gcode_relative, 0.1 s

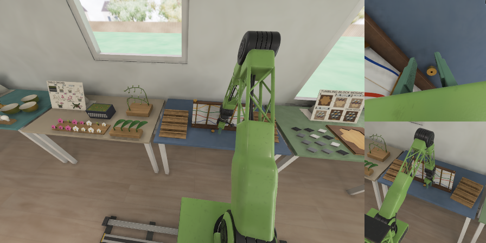R 768 -46 772, 0 0 -100, -95 32 0, 42. Base. Camera 22 204 1588, 71 8 -70, 11 -99 0

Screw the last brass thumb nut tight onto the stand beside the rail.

G91 G1 X0.7 Y3.0 Z2.7
